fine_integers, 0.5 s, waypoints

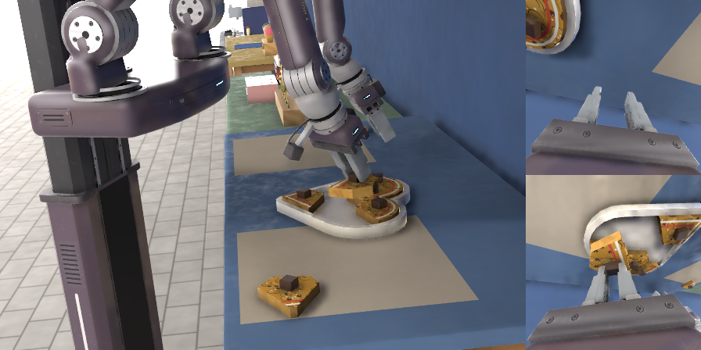R 460 -47 114, 22 45 -86, -90 44 0, 21. L 446 289 96, 42 22 -88, -48 88 -1, 44. Base. Camera 744 -1195 498, -36 88 -31, 93 35 -9
45999,-4682,11377,-14050,22649,3825,2060,44555,28877,9567,-6606,25760,1535,4369,0,0,0

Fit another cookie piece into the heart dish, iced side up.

41219,4511,10361,-11214,23954,3030,1869,36683,48147,8588,-1911,26439,492,4369,-16,-1,-1
